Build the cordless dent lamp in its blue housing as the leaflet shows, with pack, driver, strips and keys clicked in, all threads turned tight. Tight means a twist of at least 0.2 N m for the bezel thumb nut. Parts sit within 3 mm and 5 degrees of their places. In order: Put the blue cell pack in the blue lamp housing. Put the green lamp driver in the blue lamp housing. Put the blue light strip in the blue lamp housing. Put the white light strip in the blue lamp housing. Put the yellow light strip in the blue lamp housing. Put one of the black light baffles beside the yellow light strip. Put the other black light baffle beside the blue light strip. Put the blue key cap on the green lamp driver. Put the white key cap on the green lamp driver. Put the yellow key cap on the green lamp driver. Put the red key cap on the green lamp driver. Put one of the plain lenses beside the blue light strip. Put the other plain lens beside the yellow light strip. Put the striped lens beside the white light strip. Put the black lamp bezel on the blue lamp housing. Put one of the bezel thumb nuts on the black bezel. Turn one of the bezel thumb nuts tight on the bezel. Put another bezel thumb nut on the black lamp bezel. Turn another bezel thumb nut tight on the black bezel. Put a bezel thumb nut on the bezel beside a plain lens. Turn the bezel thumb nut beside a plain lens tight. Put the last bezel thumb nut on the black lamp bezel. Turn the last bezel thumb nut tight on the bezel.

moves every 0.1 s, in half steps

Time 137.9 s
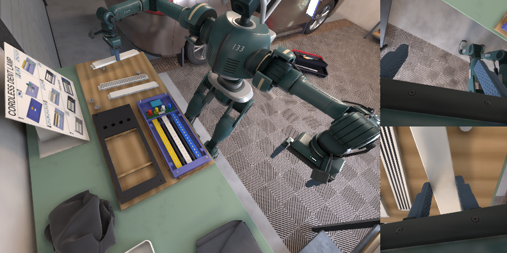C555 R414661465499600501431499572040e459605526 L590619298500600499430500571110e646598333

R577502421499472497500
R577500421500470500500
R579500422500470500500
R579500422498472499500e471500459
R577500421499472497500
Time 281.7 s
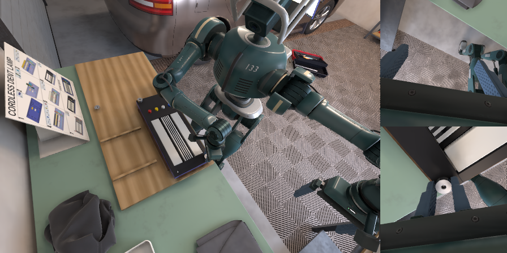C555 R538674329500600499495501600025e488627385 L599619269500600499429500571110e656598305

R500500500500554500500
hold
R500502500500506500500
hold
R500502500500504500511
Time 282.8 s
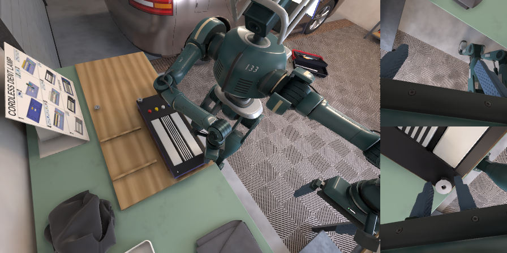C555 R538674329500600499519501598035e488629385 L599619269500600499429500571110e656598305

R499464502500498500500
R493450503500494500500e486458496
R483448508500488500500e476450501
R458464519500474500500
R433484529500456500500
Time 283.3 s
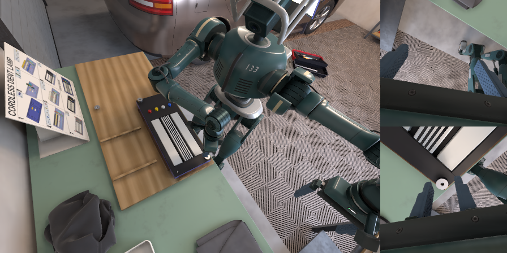C555 R532663332500600499504501600035e483620386 L600619269500600499429500571110e656598305

R410496539500444500500
R398500543500436500500
R397500545503432499500
R397500545502432501500
R397500545502432501500
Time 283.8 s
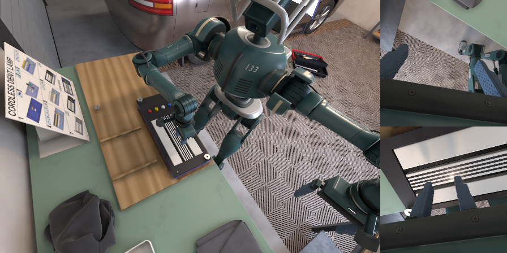C555 R505663345500600499446501584035e465619404 L599619269500600499429500571110e656598305

R396500547500432500500
R396500544500432500500
R397500545500432500500
R397500545502432501500
R397500545502432501500
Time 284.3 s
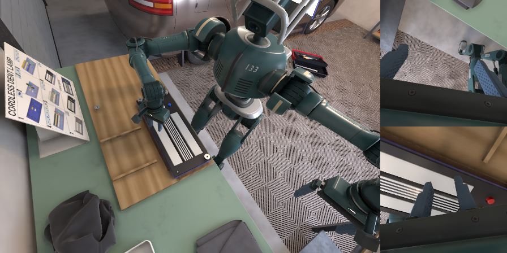C555 R477663357501600500407501536035e454617426 L599619269500600499429500571110e656598305

R395500545500432500500
R395500545500432500500
R397500545499432502500
R398500543499432502500
R397498545500432500500
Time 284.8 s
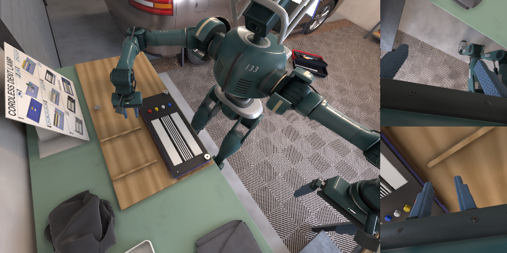C555 R449663370500600500403500475035e451614443 L600619269500600499429500571110e656598305

R396498547500432500500
R396500547500432500500
R396500547500432500500
R397500545499432502500
R398500543499432502500
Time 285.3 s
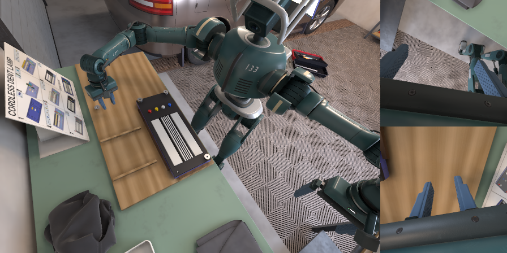C555 R422663383501600500437500423035e451613451 L599619269500600499429500571110e656598305

R401502542501434503500
R410506539501440503500
R436524528499456502500
R460544515500472500500
R481550507502486501500
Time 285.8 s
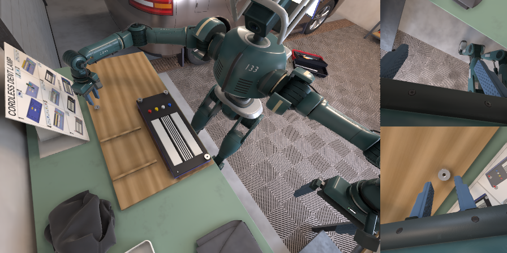C555 R404669391501600500473500404035e451613449 L599619269500600499429500571110e656598305

R494542501
R500524500
R501510498
hold
hold
hold
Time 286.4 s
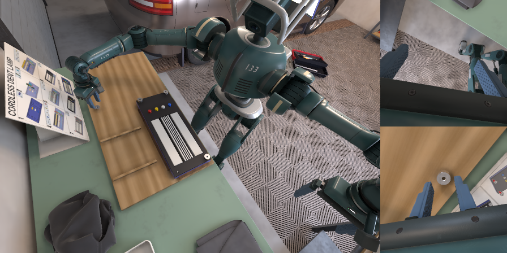C555 R404674391500600500473500404035e451615449 L599619269500600499429500571110e656598305

R500512500
R500526500
R500532500
R500530500
R500522500
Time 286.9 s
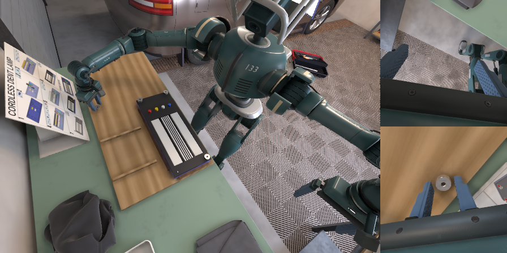C555 R404680391500600500473500404035e451618448 L599619269500600499429500571110e656598305

R500510500
R498502499
R500500500499500502465
R500500500
R499500502500500500500
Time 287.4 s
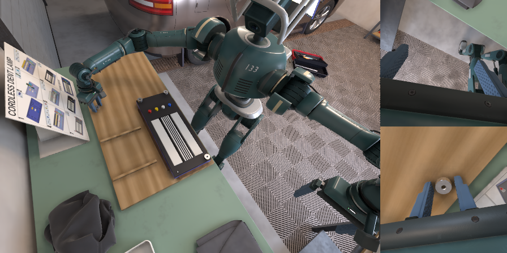C555 R404681391499600500473500404035e451618448 L599619269500600499429500571110e656598305

hold
hold
hold
hold
hold
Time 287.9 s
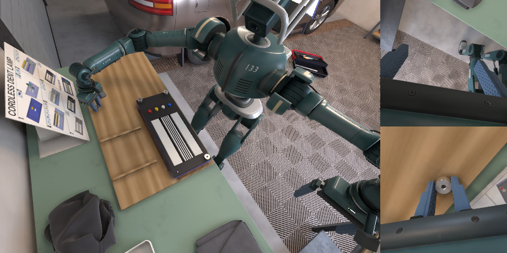C555 R403681391500600500473500404025e451618448 L599619269500600499429500571110e656598305

hold
hold
R500484500
R500464500
R500446500
R503436499
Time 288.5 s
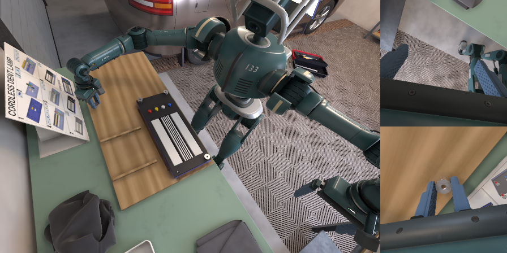C555 R403674391499600500473500404025e451616449 L599619269500600499429500571110e656598305

R504430498500498500500
R509432494500496500500
R529446480501486498500
R550464465501476498500
R565482451500466500500
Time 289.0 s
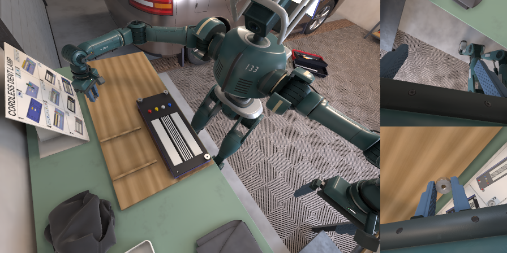C555 R409659386500600500483500401025e450610449 L599619269500600499429500571110e656598305

R573494446500462500500
R575502443500462500500e499494476
R576502441501462498500e502496471
R578500442501462498500
R577500444500460500500
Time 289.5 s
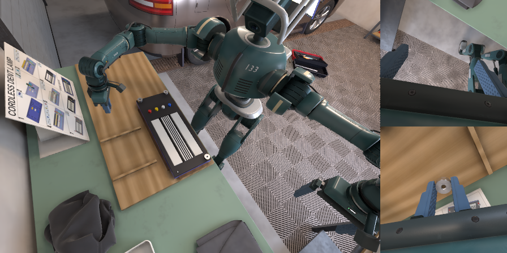C555 R427658372500600500515500401025e451610442 L599619269500600499429500571110e656598305

R577500444498460499500
R578500442498462499500
R578500442500462500500
R575500443500462500500
R575500443500462500500
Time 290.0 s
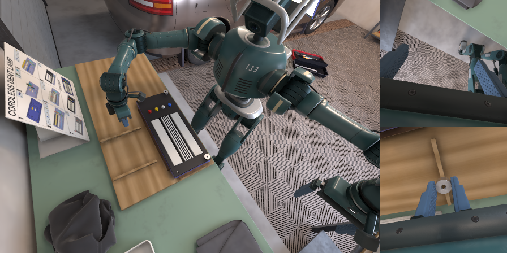C555 R450658355500600500553500415025e453610430 L599619269500600499429500571110e656598305

R577500444500460500500
R578500442500460500500
R577500444500462500500
R577500444500462500500
R577500444498462499500
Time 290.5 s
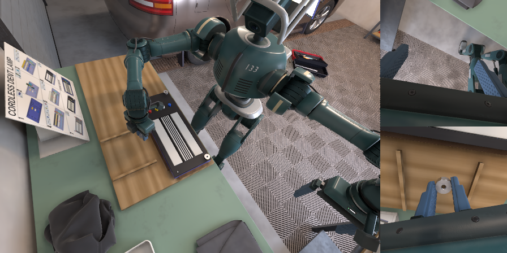C555 R471658339499600500580501440025e459610413 L599619269500600499429500571110e656598305

R577500444498462499500
R578500442500462500500
R576500441500460500500
R578500442500460500500
R577500444500462500500
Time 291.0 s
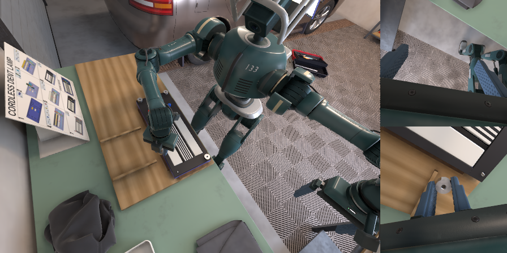C555 R492658323500600500596500473025e471609395 L599619269500600499429500571110e656598305

R574502445498464499500
R565510451498466499500
R555522461500472500500
R531532477500484500500
R511536490
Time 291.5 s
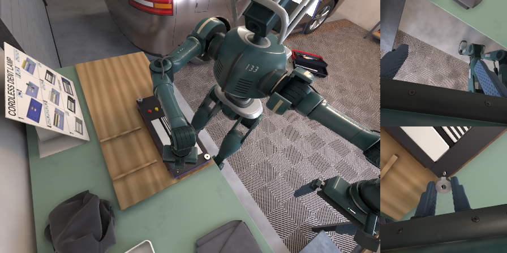C555 R507663312500600501600500500025e485610383 L600619269500600499429500571110e656598305

R501524498
R500510500
hold
hold
hold
hold
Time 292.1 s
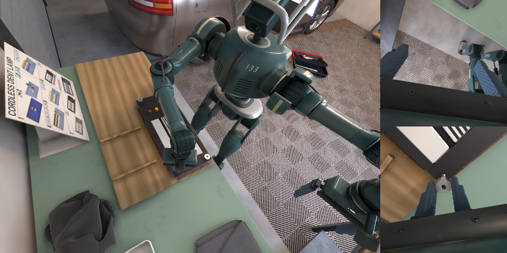C555 R507666312500600500600500500025e485612383 L599619269500600499429500571110e656598305

R500506500
R501514498
R499522497
R498524499
R500522500497498501500
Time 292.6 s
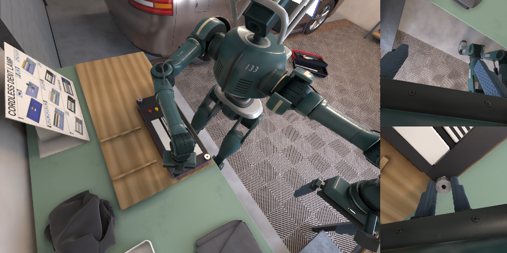C555 R507670311500600500600500500025e486614383 L599619269500600499429500571110e656598305

R500516500
R500510500500500500500
R500506500
R500506500
R500508500500508500500
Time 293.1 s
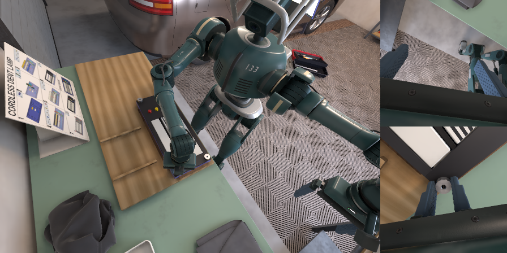C555 R507673311500600500600500500025e486615383 L599619269500600499429500571110e656598305

R500506500500548500500
R500504500500592500500
R500504500500614500500
R500504500500618500500
R500504500500620500500
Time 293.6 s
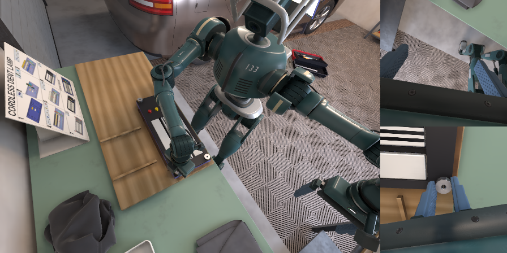C555 R507673311500600500564500423025e486616383 L599619269500600499429500571110e656598305

R500504500500620500500
R500504500500620500500
R500504500500618500500e501514503
R500504500500618500500
R500504500500618500500
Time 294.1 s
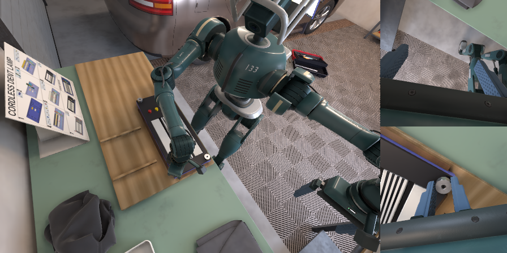C555 R507673311500600500461500408025e486618383 L599619269500600499429500571110e656598305

R502504501500620500500
R502504501500618500500
R502504501500618500500
R502506501500618500500e503516502
R502506501500620500500
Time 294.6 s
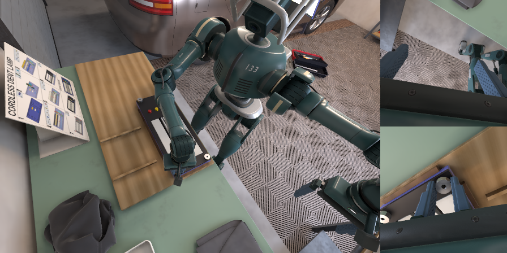C555 R507673311500600500402500481025e486620384 L599619269500600499429500571110e656598305

R502506501500620500500
R502506501500618500500
R502506501500618500500
R502506501500618500500
R502506501500618500500e507518500
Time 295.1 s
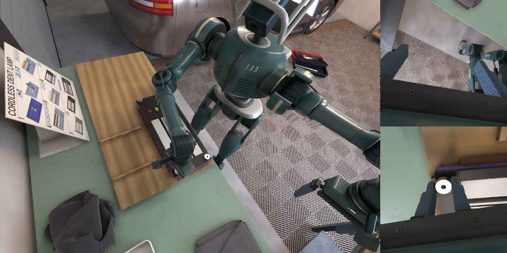C555 R507673311500600499447500585025e487623384 L599619269500600499429500571110e656598305

R502506501500618500500
R502506501500620500500
R502506501500618500500
R502506501500618500500
R502506501500620500500
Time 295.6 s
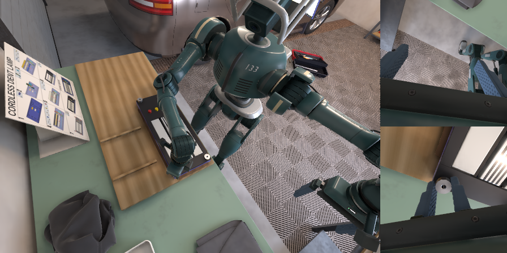C555 R507673311499600500541500591025e489626384 L599619269500600499429500571110e656598305

R502506501500612500500
R502506501500570500500
hold
hold
R502506501500502500500
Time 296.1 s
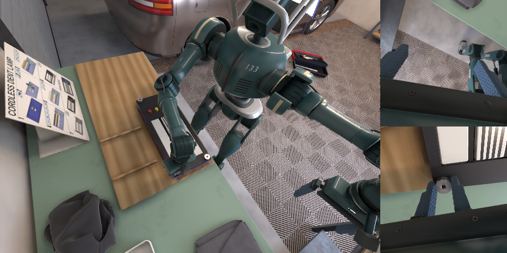C555 R507673311500600500582500558025e490627384 L599619269500600499429500571110e656598305

hold
hold
R502502501500452500510
R502500501501404498506e496496502
R500498500500384500500
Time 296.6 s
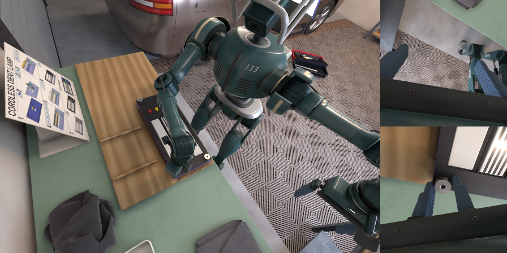C555 R507673311500600500549500587031e489627384 L599619269500600499429500571110e656598305

R500498500500384500500
R498498499500382500500
R498500499500382500500
R500500500500384500500
R500500500500384500500
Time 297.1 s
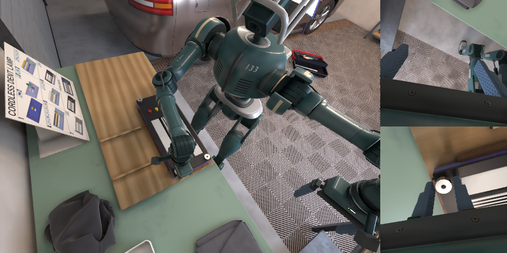C555 R507673311500600500445500584031e488623384 L599619269500600499429500571110e656598305

R500500500500382500500
R500500500501384498500
R500500500501384498500
R500500500500384500500
R500498500500382500500
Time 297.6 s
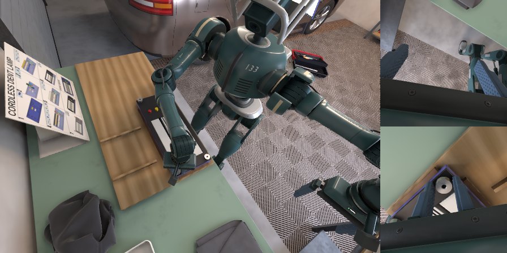C555 R507673311500600500400500501031e487620384 L599619269500600499429500571110e656598305

R500500500500382500500
R500500500500384500500e499502502
R500500500500384500500
R500500500500384500500
R500500500500382500500
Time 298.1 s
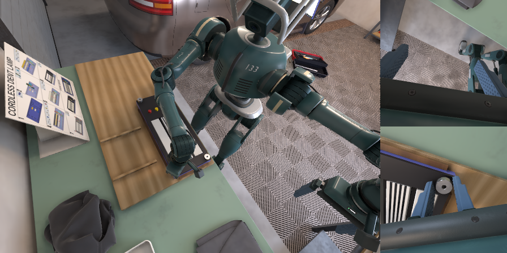C555 R507673311500600499463499407031e486619384 L599619269500600499429500571110e656598305

R500500500500382500500
R500500500501384498500
R498500499500384500500
R500500500500384500500
R500500500500384500500
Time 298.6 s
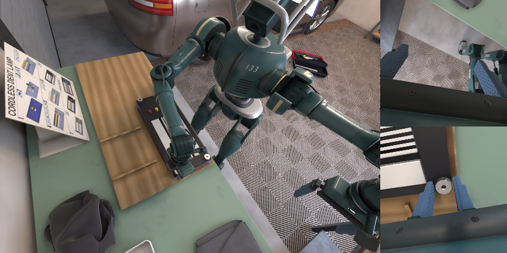C555 R507673311500600499556499417031e485617384 L599619269500600499429500571110e656598305

R500500500500384500500
R500500500502382501500
R500500500500398500490
R500500500500480500500
R500500500500568500500
